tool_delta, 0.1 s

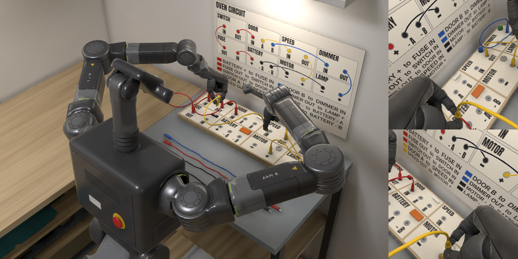R 197 1020 1197, -22 97 6, 44 5 90, 0, tips 14 36 125, 16 57 126, 7 44 66, -10 43 58, -22 41 53. L 38 1028 1355, 1 97 -24, -91 -9 -40, 0, tips 14 -37 124, 16 -58 125, 7 -45 66, -10 -42 58, -22 -41 53. Base. Camera 1186, -3 65 76, 100 5 0

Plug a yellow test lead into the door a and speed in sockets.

R512551506499518496500t502512497i502489496m500501498r499500499l500501499 L503454502502518507500t501490497i502510497m500500498r500500499l500500499 B500500500
